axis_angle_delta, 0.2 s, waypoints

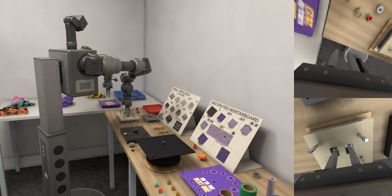R 458 -14 76, 0 0 -100, -35 -94 0, 34. L 469 292 166, 0 0 -100, -20 -98 0, 28. Base. Camera -511 -1412 611, 62 75 -23, 77 -64 1

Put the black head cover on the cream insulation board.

right position: -1.8 -3.7 2.0; rotation: 0.55 -0.82 -0.16 0.2; gripper: 4.6
left position: 0.0 0.0 0.0; rotation: 0.59 0.58 -0.56 0.2
base: 0.0 0.0 0.0
